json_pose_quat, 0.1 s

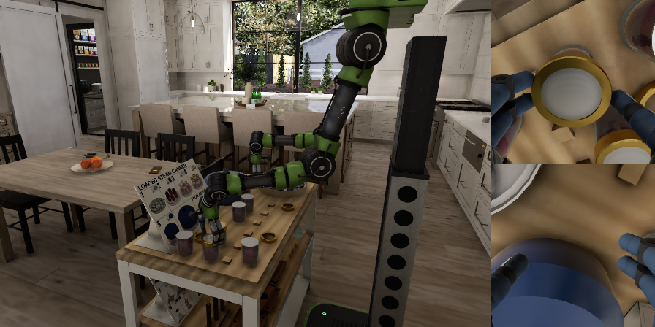R 581 -221 938, -1 1 -100, -46 89 2, 84, tips 0 -51 145, 12 50 147, -12 50 147. L 542 366 900, -2 1 -100, 87 -49 -2, 69, tips 0 43 145, 12 -43 146, -12 -43 146. Base. Camera 16 1293 1516, 36 -88 -29, -92 -38 0
{"right": {"position": [0.581, -0.221, 0.938], "rotation": [0.005, 0.236, -0.972, -0.008], "gripper": 0.084, "thumb": [0.000, -0.051, 0.145], "index": [0.012, 0.050, 0.147], "middle": [-0.012, 0.050, 0.147]}, "left": {"position": [0.542, 0.366, 0.900], "rotation": [0.010, -0.865, -0.502, 0.006], "gripper": 0.069, "thumb": [0.000, 0.043, 0.145], "index": [0.012, -0.043, 0.146], "middle": [-0.012, -0.043, 0.146]}, "base": [0.000, 0.000, 0.000]}

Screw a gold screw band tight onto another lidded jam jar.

{"right": {"position": [0.581, -0.220, 0.938], "thumb": [0.000, -0.052, 0.146]}, "left": {"position": [0.540, 0.367, 0.900], "rotation": [0.009, -0.820, -0.572, 0.008], "gripper": 0.075, "thumb": [0.000, 0.047, 0.145], "index": [0.012, -0.047, 0.147], "middle": [-0.012, -0.047, 0.146]}}
